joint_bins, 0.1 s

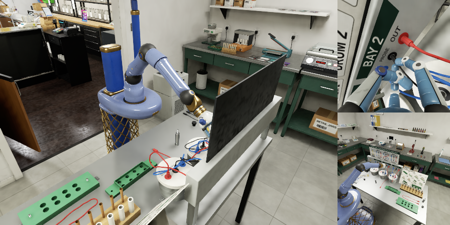R joints 21 44 15 80 69 3 97, 803 -114 216, 84 0 -55, -55 1 -84, 18, tips 0 28 100, 8 8 144, -8 9 144. Torso joints 580. Base. Camera 1103 -832 794, -56 65 -51, 75 66 2

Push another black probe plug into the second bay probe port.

135 128 138 131 128 124 123 26 128 128 129 128 128 128 128 128 128 128 128 128 128
